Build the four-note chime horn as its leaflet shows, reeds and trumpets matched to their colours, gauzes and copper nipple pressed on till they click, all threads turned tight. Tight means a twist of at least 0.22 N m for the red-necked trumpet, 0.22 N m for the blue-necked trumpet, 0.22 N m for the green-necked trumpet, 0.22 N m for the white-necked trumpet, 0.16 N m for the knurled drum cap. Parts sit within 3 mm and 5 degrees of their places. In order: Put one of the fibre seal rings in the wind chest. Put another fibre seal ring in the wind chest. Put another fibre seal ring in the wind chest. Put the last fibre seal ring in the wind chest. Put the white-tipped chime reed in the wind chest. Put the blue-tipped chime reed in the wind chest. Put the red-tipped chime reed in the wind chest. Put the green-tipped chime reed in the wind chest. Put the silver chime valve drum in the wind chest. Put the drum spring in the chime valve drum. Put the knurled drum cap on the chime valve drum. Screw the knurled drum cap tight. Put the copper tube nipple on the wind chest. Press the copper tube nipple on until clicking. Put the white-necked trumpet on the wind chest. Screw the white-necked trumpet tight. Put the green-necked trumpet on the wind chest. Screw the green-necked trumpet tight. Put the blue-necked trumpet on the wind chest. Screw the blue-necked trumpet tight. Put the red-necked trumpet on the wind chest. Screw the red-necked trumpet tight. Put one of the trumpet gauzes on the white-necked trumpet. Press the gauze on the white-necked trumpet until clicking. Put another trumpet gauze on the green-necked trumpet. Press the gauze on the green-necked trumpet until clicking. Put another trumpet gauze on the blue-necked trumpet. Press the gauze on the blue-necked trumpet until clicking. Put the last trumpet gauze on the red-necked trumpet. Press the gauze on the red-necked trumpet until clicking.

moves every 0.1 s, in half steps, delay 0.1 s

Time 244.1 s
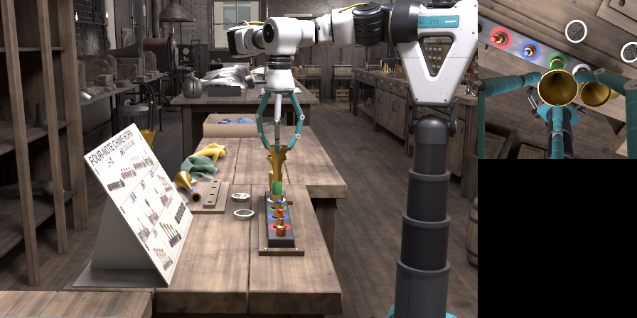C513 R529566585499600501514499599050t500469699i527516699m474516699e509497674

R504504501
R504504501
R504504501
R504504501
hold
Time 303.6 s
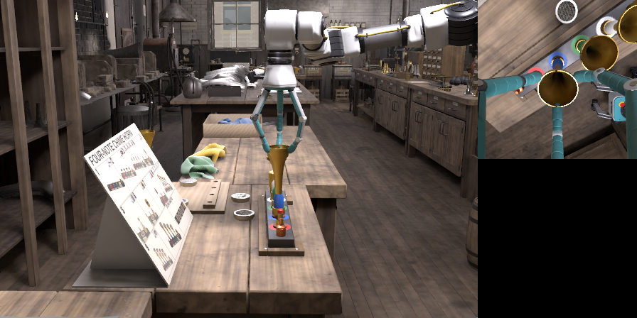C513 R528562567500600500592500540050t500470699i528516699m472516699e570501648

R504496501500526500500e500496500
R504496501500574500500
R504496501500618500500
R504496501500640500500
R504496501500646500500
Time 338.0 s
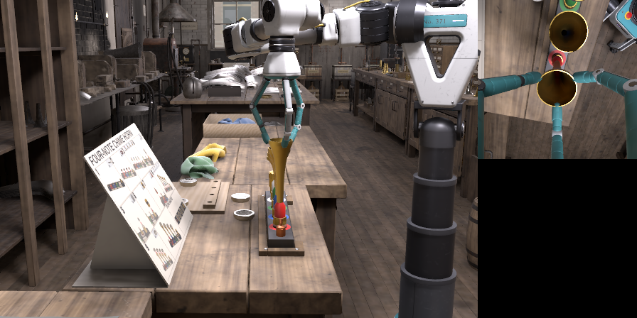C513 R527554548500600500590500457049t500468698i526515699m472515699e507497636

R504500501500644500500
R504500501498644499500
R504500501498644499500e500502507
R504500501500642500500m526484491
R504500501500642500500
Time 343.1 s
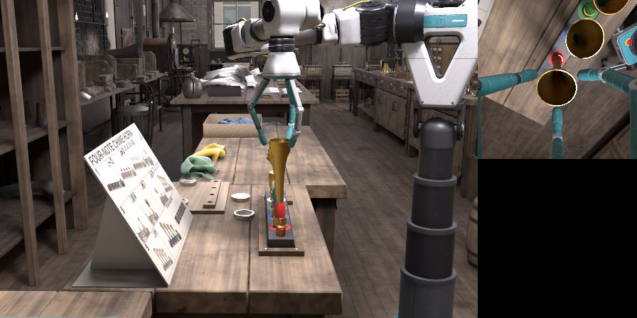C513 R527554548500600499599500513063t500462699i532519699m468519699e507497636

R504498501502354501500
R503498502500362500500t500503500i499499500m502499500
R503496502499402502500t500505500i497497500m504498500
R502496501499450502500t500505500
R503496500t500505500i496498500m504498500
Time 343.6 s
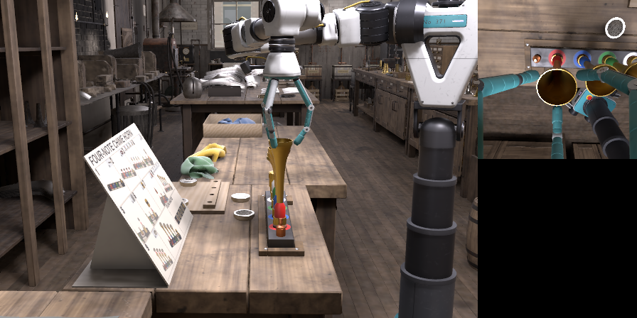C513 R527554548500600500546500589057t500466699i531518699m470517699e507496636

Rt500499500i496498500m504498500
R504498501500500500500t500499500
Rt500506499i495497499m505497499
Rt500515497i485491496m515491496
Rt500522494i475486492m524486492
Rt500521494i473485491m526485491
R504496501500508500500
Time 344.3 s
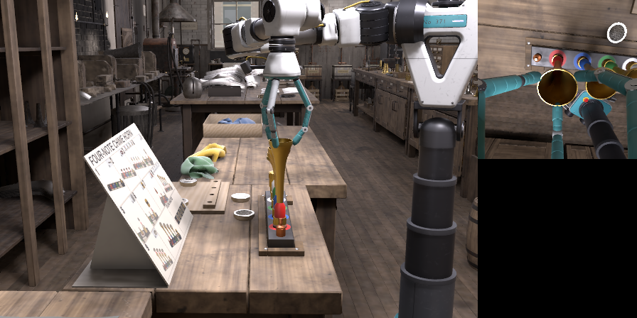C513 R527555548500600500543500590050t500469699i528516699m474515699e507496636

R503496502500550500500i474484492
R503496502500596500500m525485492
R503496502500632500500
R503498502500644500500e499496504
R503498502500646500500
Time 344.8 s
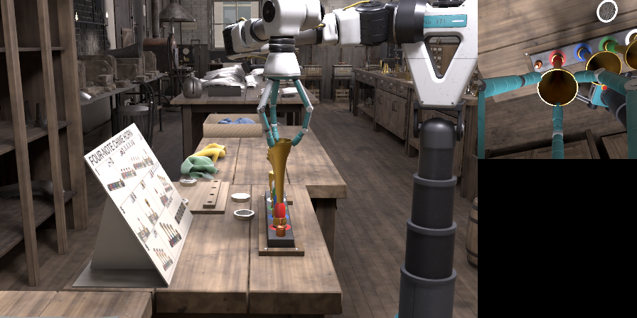C513 R527555548500600500579500561050t500469699i528516699m474516699e507497636

R503496502500646500500
R506496502500646500500
R506498502500648500500
R506498502500648500500
R506496502500648500500
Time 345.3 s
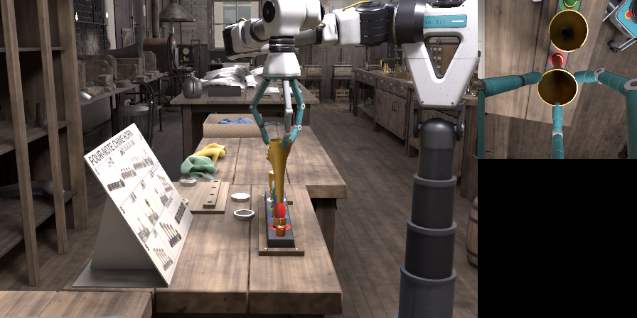C513 R527555548500600500590500456050t500469699i527516699m474515699e507497636

R506496502500646500500e499498504
R506498502500646500500
R506496502500646500500i475485492m526486492
R506498502498648499500
R504498501498648499500
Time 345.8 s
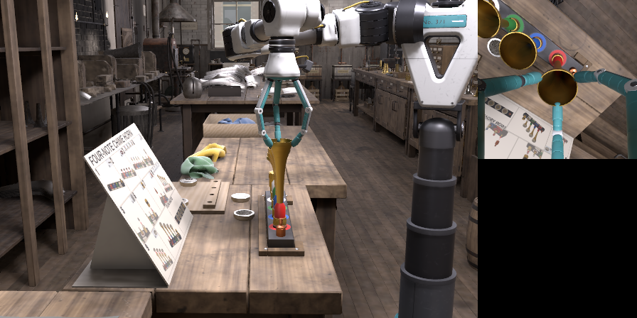C513 R527555548500600500499500400050t500469699i527517699m474516699e507497636

R504496501498646499500e500500507
R506496499500646500500
R506496499500646500500
R506498499500648500500
R504496501500648500500e499500509
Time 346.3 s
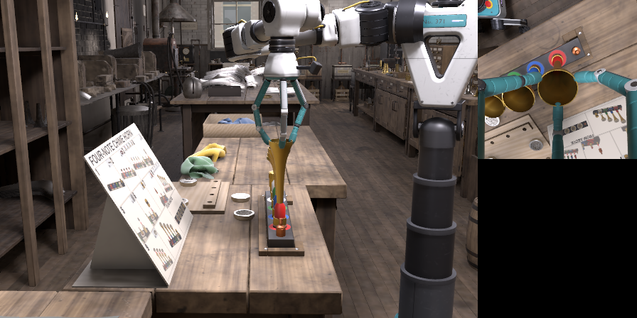C513 R527555548500600500410500457050t500470698i527517699m474516699e507498636

R504496501500648500500
R504496501500638500500
R504496501500598500500
hold
hold
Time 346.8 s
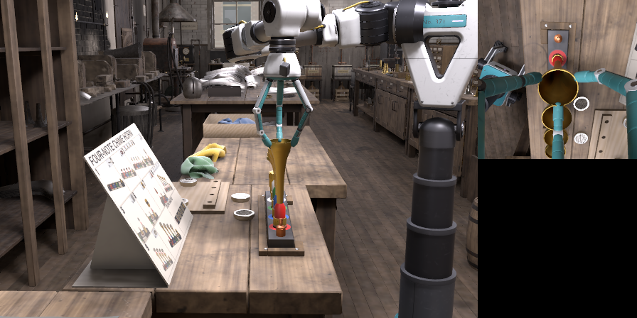C513 R527555548500600500417500556050t500470698i528517699m474516699e507499635

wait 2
Rt500514497i480488494m520489494
Rt500505499i493496498m507496498
Rt500499500i501500500m499500500
Rt500499500i501500500m499500500
R503498500t500498500i501501500m499501500
Rt500498500i501501500m498501500
Rt500496500i503502500m497502500
Rt500497500i502501500m497501500
Rt500498500m497501500
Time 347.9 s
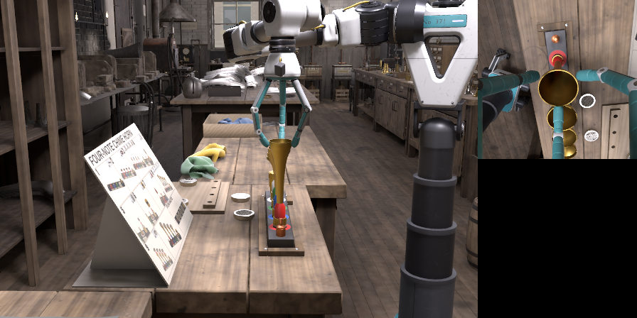C513 R527555548500600500421500561059t500465699i532519699m470519699e507499635

Rt500498500i501500500m497500500
R503496502500492500500t500498501
R503496502500452500500
R503496502500404500500
R503498500500370500500e498492510
R503498500500356500500
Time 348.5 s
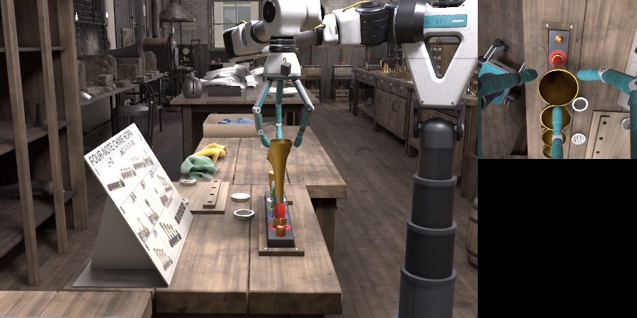C513 R527555548500600500408500539063t500462699i533519699m467519699e507499635

R503498500500354500500
R504498501500352500500
R504496501500354500500
R503496502500354500500
R503498502500354500500
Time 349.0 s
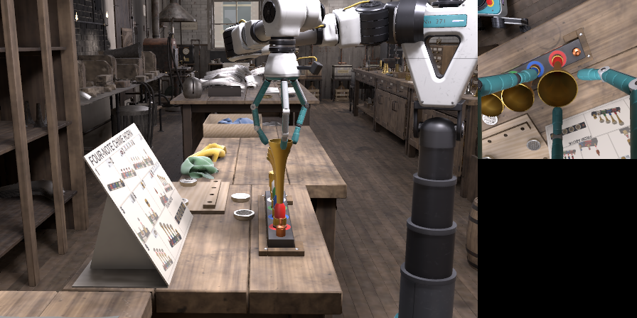C513 R527555548500600500424500436063t500462700i533519699m467519699e507498635

R502498501500352500500e499496509
R503498500500352500500
R503496500500354500500
R504498501500354500500
R504498501500354500500e498492506
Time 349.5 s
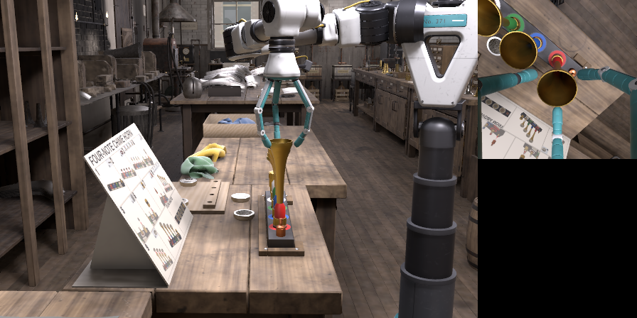C513 R527555548500600500525500403063t500462700i533519699m467519699e507498636

R504498501499352502500
R502496501499352502500
R503496502500352500500
R503496502500354500500
R504498501500354500500
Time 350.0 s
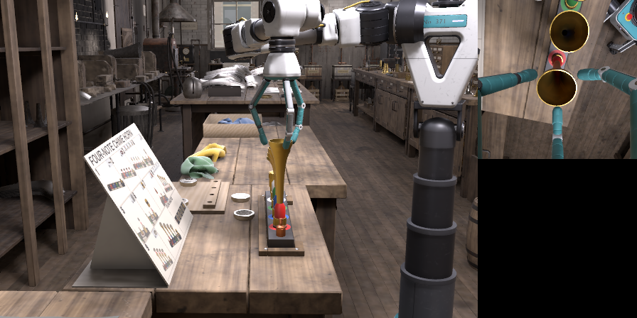C513 R527555548500600500598500480063t500462700i533519699m467519699e507497636

R503498500499354502500
R503498500499354502500e499494504
R504498501499362502500t500503500i498499501m502499501
R503498502500402500500t500505500i496498501m504498501
R503496502500450500500t500505500
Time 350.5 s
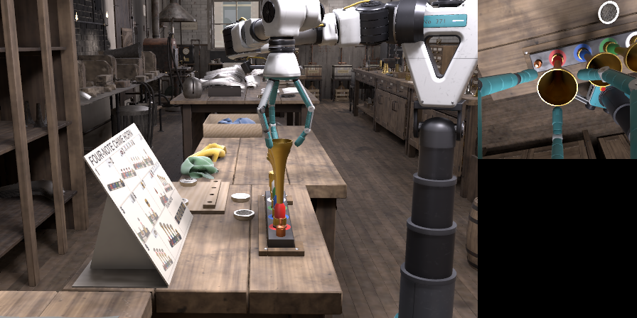C513 R527555548500600500562500578063t500463700i533519699m467519699e507496636

Rt500505500i495497500m505497500
Rt500501500i495497500m505497500
Ri495497500m505497500
Rt500506499i493496498m506496498
Rt500515496i484491495m516491495
Rt500523494i474485491m525486491
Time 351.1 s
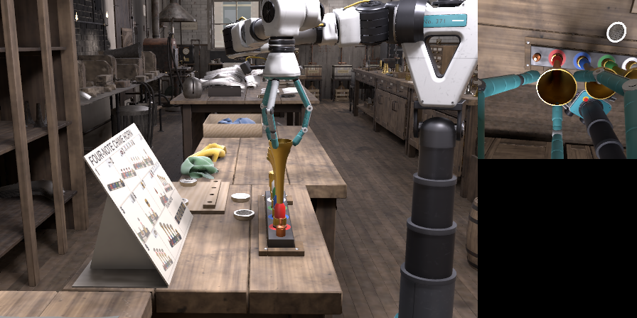C513 R527555548500600500544500590051t500467699i527516700m473516700e507496636

Rt500523494i473484491m526484491
R504496501500508500500m526484491
R504498501500548500500i474484491
R504498501500596500500
R504498501499630502500
R504498501500644500500e499498504
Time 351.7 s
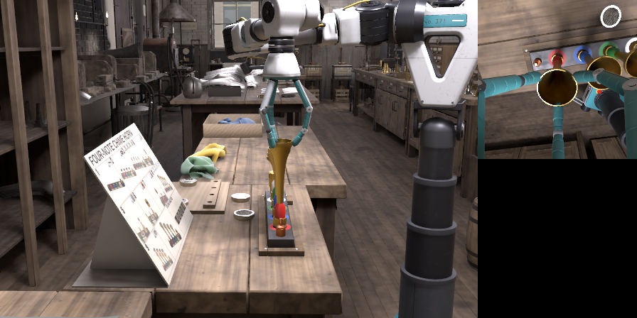C513 R527555548501600500572500569049t500468699i527515700m474516699e507496636

R504498501500646500500i473485491m525482491
R504496501500648500500
R504496501500648500500
R504498501500648500500
R503498502500646500500
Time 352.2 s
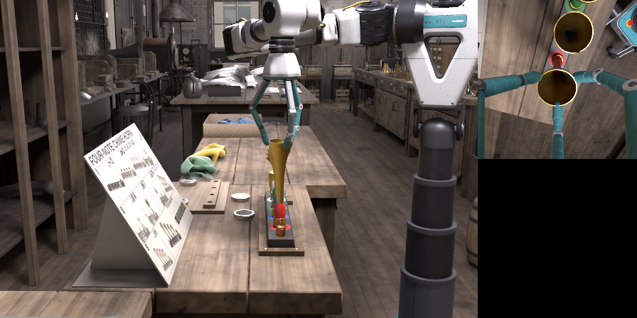C513 R527555548500600500594500466049t500468699i527515699m474516699e507497636

R503498502500646500500e500502503
R504496501500646500500
R504496501500648500500
R504498501500648500500e499498504
R504498501500648500500
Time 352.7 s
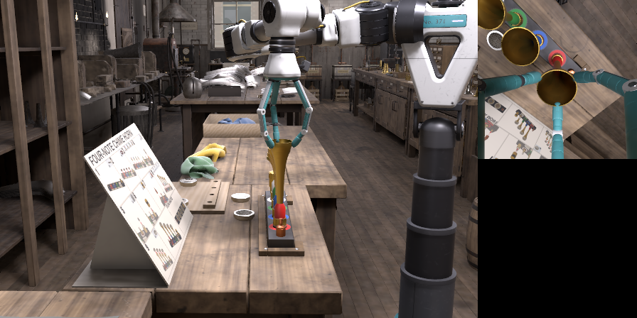C513 R527555548500600500510500401049t500468699i526516699m473516699e507498636

R506496502500646500500
R506498502498646499500
R504496501498646499500
R504496501498648499500
R504498501500648500500e499500504
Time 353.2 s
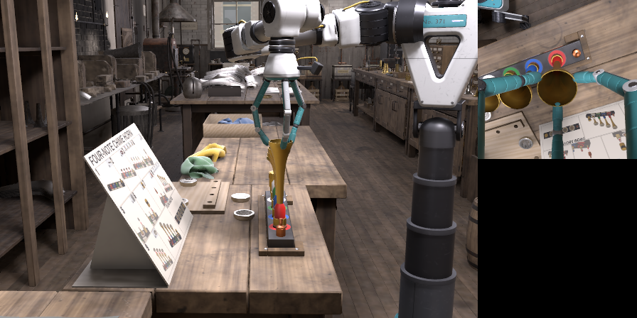C513 R527555548500600500415500447049t500469699i526516699m473516699e507498636

R504498501500648500500
R506496502500646500500
R504496501498638499500
R504496501500598500500
hold
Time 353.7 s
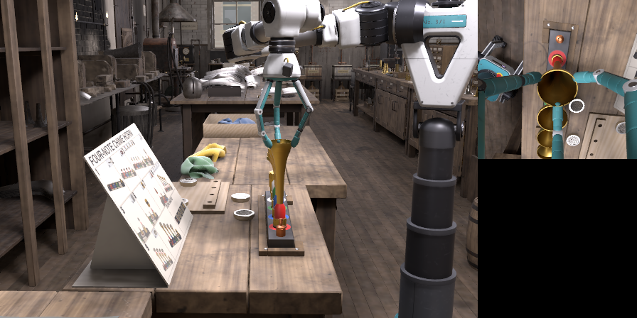C513 R527555548500600500414500550049t500469699i526516699m474516699e507499635

R504496501500516500500
Rt500520495i474483491m525481491
hold
Rt500516497i480487494m519486494
Rt500505499i493496499m507495499
Rt500499500i500501500m500501500
Rt500499500i501501500m499501500
R504498501t500498500i501501500m498501500
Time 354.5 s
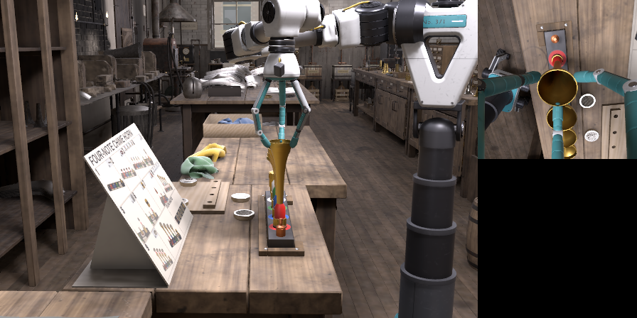C513 R527555548500600500421500561053t500467699i528517700m472517700e507499635

Rt500498500i501500500m498500500
Rt500495500i505502500m495502500
Ri505502499
hold
Ri501500500m499500500
R504498501500492500500
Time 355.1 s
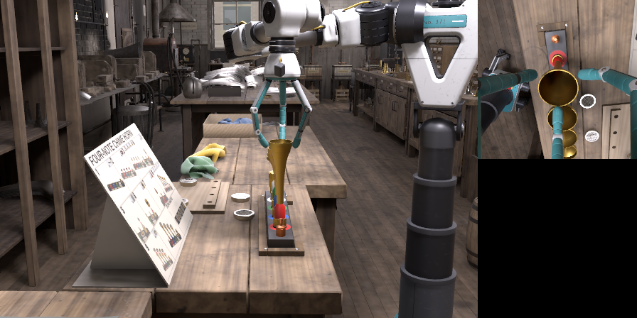C513 R527555548500600500421500561065t500462699i534520699m467520700e507499635

R504496501500450500500
R504496501500402500500e498490506
R502496501500368500500
R502498501500356500500
R503498502500354500500
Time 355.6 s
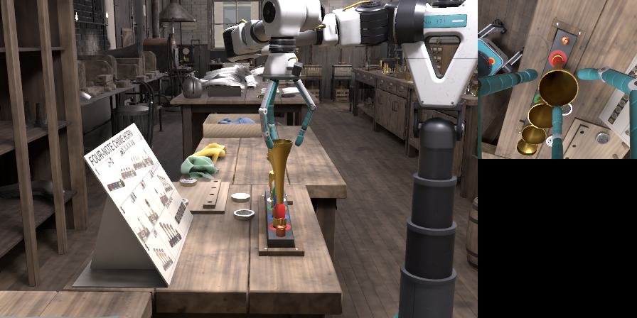C513 R527555548500600500400500508064t500462699i534520700m467519700e507498636

R504498501500354500500
R504498501500354500500
R503498500500352500500
R503498500500352500500e498492506
R502498501500354500500
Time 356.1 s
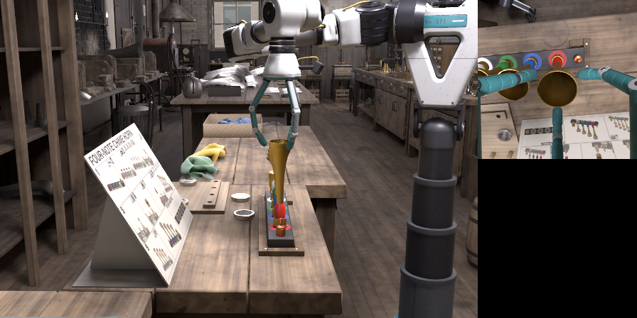C513 R527555548500600500449500414064t500462699i534520700m467519700e507498636

R503496502499354502500
R503496502499354502500
R504498501500352500500
R504498501500352500500
R503498500500352500500e499494504
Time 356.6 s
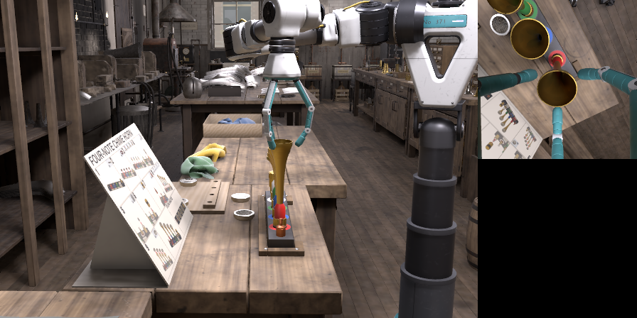C513 R527555548500600500555500417064t500462699i534520700m467519700e507497636

R503496500500354500500
R502496501499354502500
R504498501499354502500
R503498502499352502500
R504498501502360501500t500502501i497498500m503498500
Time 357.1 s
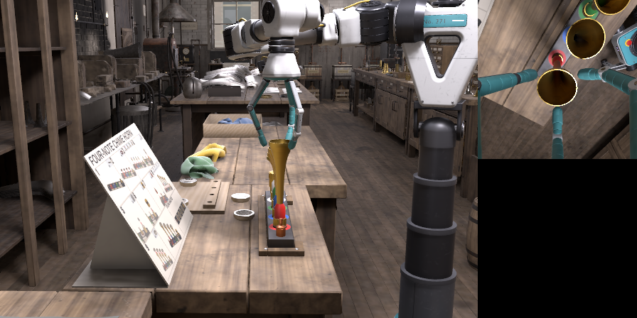C513 R527555548500600500599500513064t500462699i534520700m467519700e507497636

R504498501502402501500t500504501i495497500m505497500
R504498501500450500500t500505500
Rt500506500i495497500m505497500
Rt500506500i495497500m505497500
Rt500501500i500499500m505497500
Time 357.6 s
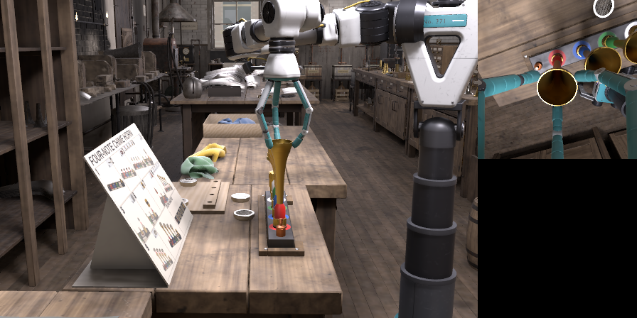C513 R527555548500600500577500563053t500467700i528517700m472516700e507497636

Rt500508497i491494497m510495497
Rt500522493i474485491m525485491
Rt500534489i459476483m539477483
Rt500536488i457474481m542475481
R503496502500508500500e498490506
R503496502500546500500
R503496502499590502500
R503496502499622502500
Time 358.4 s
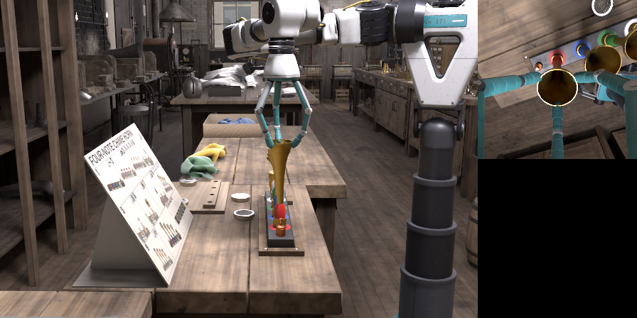C513 R527555548501600500582499557048t500469698i526516699m475515699e507496636

R503496502500634500500
R503496502500636500500
R503496502500638500500
R505496503500638500500e500500503
R506496502500636500500t500534489i459472481m543476480
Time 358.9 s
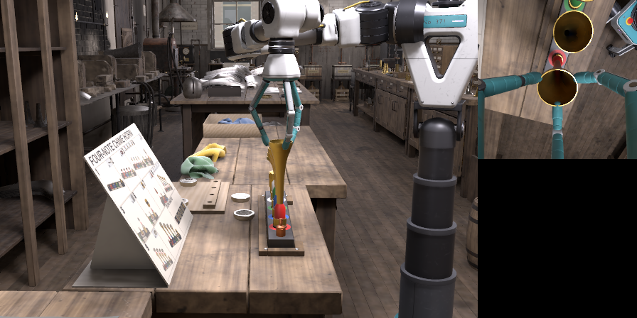C513 R527555548500600500593500464048t500469698i526517699m474515699e507497636

R506496502500636500500
R506496502500636500500
R506496502501636498500e500500500
R506496502501636498500
R506496502500636500500
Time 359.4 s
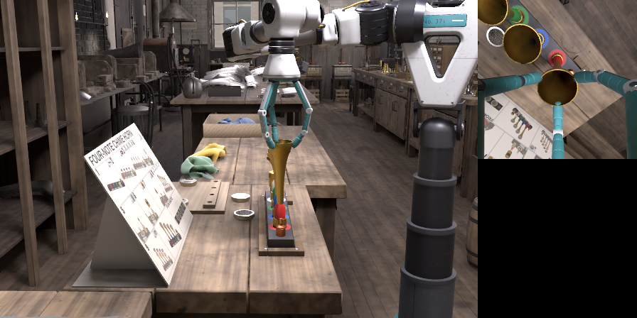C513 R527555548500600500517500401048t500469698i527516699m475516699e507498636

R506496502500636500500m541474481
R507494500500636500500
R507496500500636500500e499498504
R507496500500636500500
R507496500500636500500
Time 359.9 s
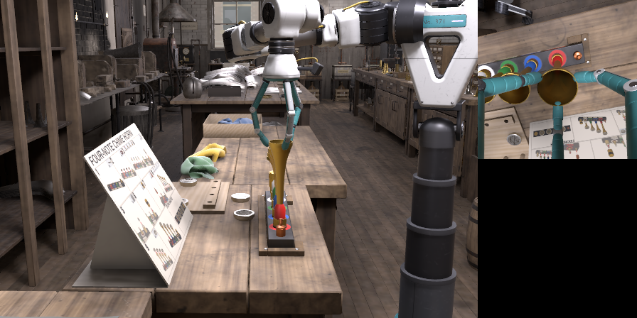C513 R527556548500600500424500435048t500469698i527516699m475515699e507498636

R506496499498636499500
R506496499498632499500
R506494499498612499500
R506494499500588500500
R504496498500564500500
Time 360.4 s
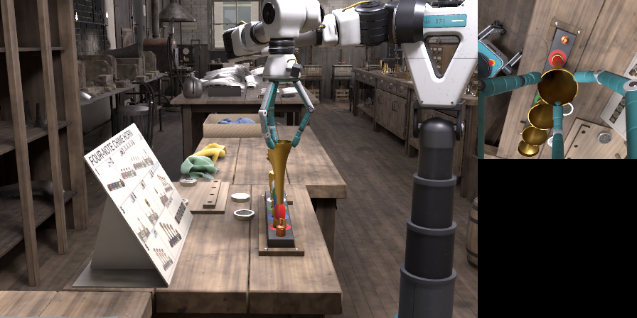C513 R527556548500600500404500528048t500469698i527516699m475516699e507499636

R504496498500546500500e498492506
R504494498500528500500
Ri456475481m538471481
hold
Ri454477480m537470481
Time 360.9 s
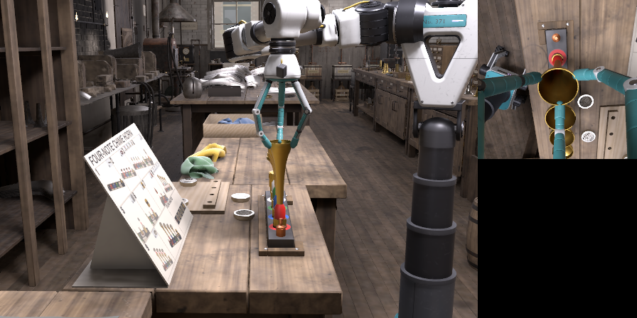C513 R527556548500600501419500558049t500469698i529514699m478517699e507498635

hold
R502496497498502499500
R504496498498510499500i455477481m537469481
R504494498498518499500
R504494498500522500500
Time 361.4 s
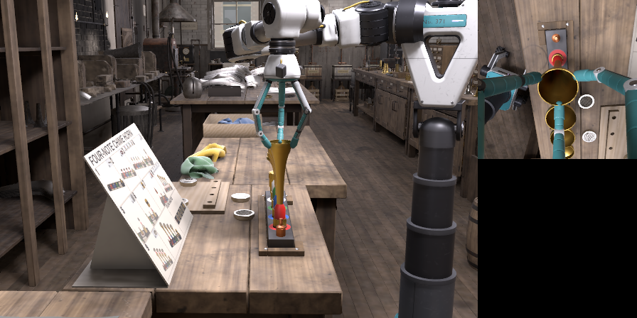C513 R527556548500600500420500559048t500469698i529515699m477517699e507498636

R502496497500522500500
Ri454478481m536468481
hold
hold
hold
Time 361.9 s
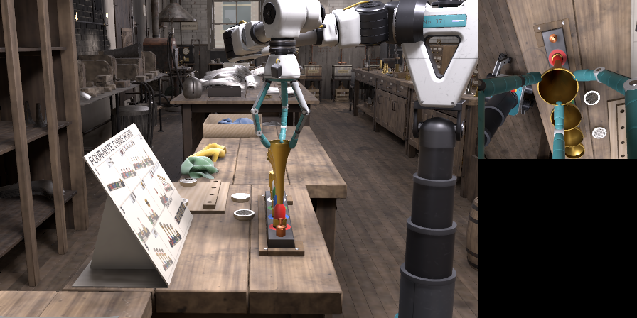C513 R527556548500600501427500568049t500469698i529515699m477517699e507499635

Rt500517496i475489493m519483493
Rt500499500i500500501m500500501
Ri501500500m499500500
Rt500499500i501501500m499500500
Rt500499500i501501499m499499499
R504496501t500498500i502501500m499499499
Rt500493500i504503500m493501499
Rt500494501m491501500
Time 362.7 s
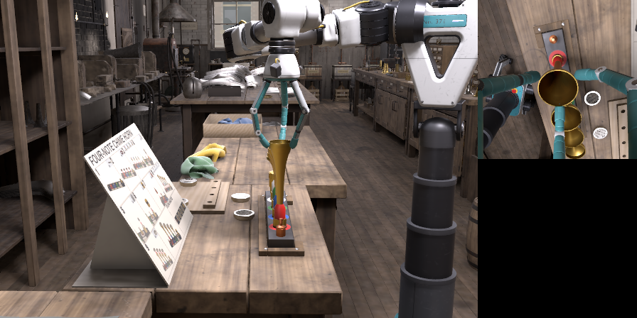C513 R527555548500600500428500569056t500466699i531516699m473520699e507498635

Rt500497501m493501500
Ri500501500m498500501
R503484502i500501500
R503462502
R503442502
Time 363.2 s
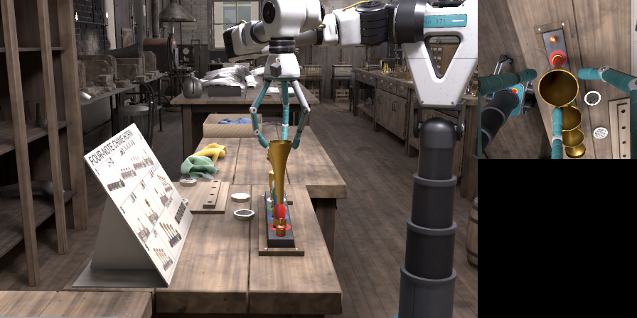C513 R528555548500600500428500569066t500461699i534519699m465520700e507498635

R502432501
R504444501
R503466500
R504486501
hold
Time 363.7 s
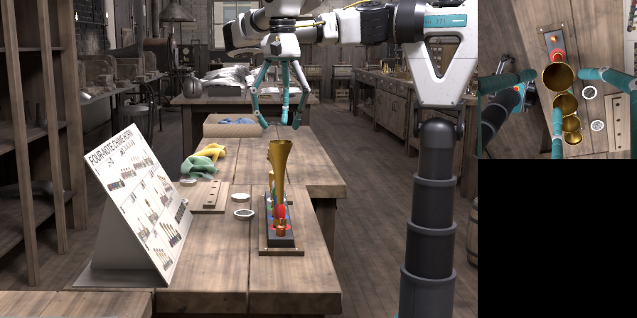C513 R528544548500600500428500569066t500461699i534519699m466520700e507495634

hold
hold
B504502500
B512506500
B521511500
B529516499
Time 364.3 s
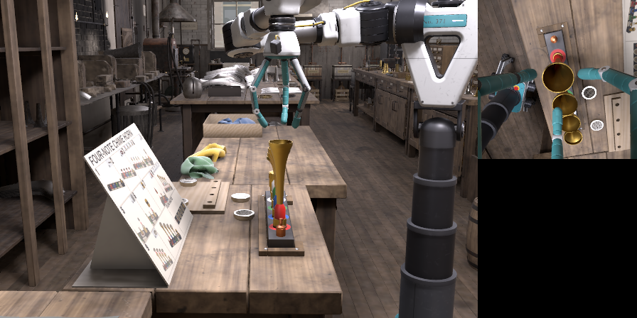C513 R527543547500600500428500569066t500461699i534519699m466520700e507494631

B537520499
B544523499
B549526499
B554529499
B558531500
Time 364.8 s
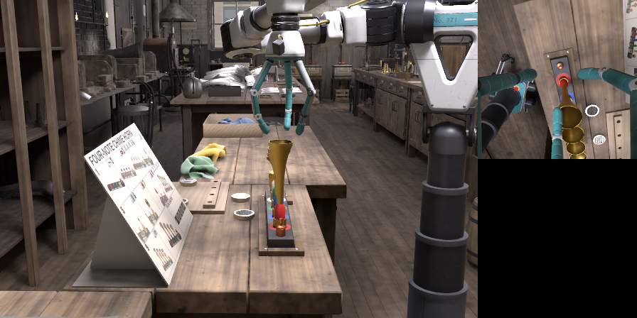C513 R527543523500600500428500569066t500461699i534519699m466520700e507495608

B561532500
B562532499
B562532499
B561532499
B559531499
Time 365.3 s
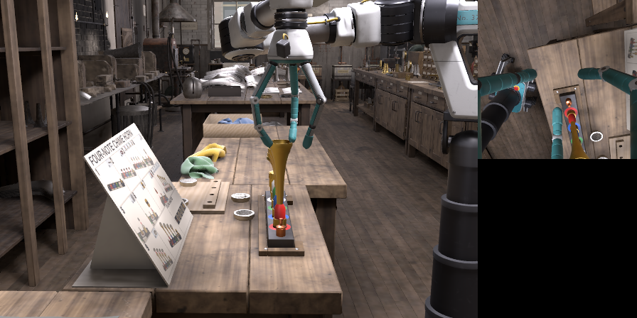C513 R527543487500600500428500569066t500461699i534519699m466520700e506494572

B555529499
B549526500
R502496504 B543523500
B537520499
B530516499
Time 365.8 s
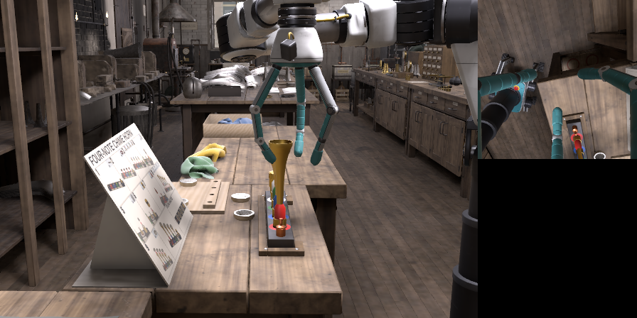C513 R526543455500600500428500570066t500461699i534519699m466520700e506494542

B521511500
B512506500
hold
hold
hold
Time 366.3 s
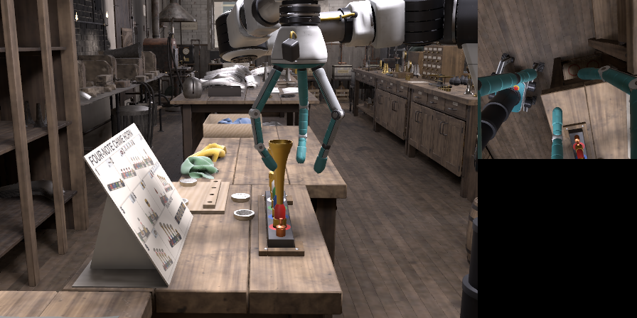C513 R525543444500600500428500570066t500461699i534519699m466520700e506494531

hold
hold
hold
hold
hold
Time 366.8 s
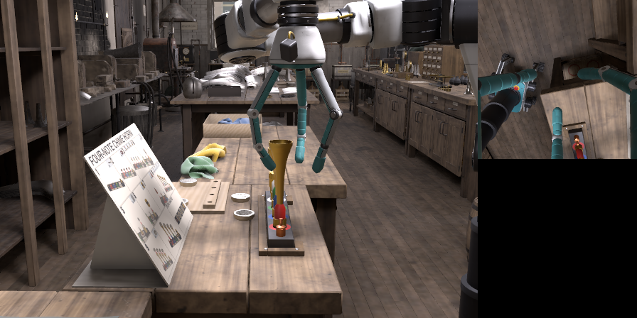C513 R525543445500600500428500570066t500461699i534519699m466520700e506494531

hold
R487484505500488500500t500499500i501501500
R466472510500474500500t500497500i502501500m499501500e497480522
R433464519500454500500e495466531
R407470525500436500500e496470541
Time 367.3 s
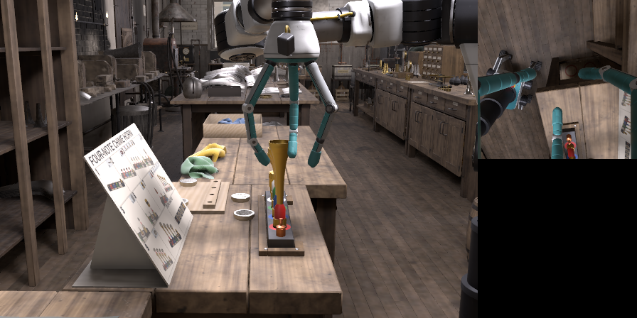C513 R522541445500600500422500563069t500459699i535520699m465520700e505493531

R389478530500424500500
R381488531499416502500
R379502530499414502500
R378512532499414502500
R381524531499416502500
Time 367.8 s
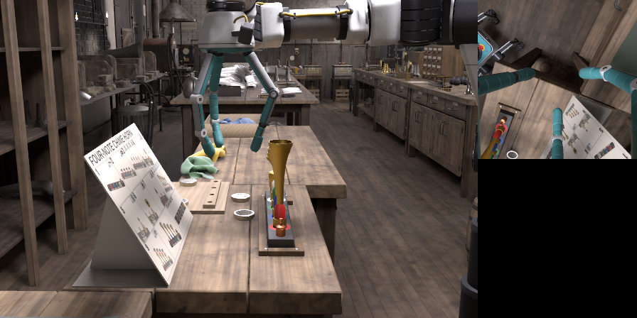C513 R496538451501600500400501508070t500458699i536520699m465521700e505489539

R383534531499418502500
R389546530500420503500
R396558527500424503500e500508497
R404570526500430503500
R411580523499436502500
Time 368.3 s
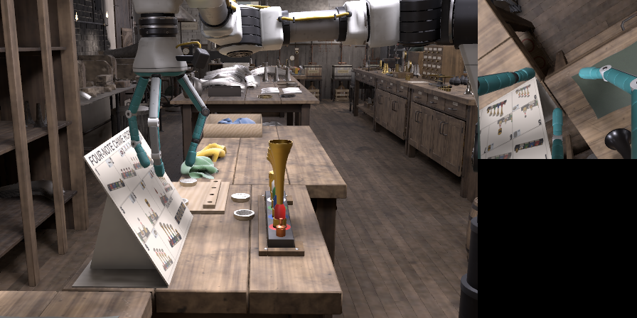C513 R470548457501600500413501450070t500458699i536520699m465521700e505491541

R421592523499442502500
R430600520499448502500
R442608516499458504500
R452614513500464503500
R463618511500472503500
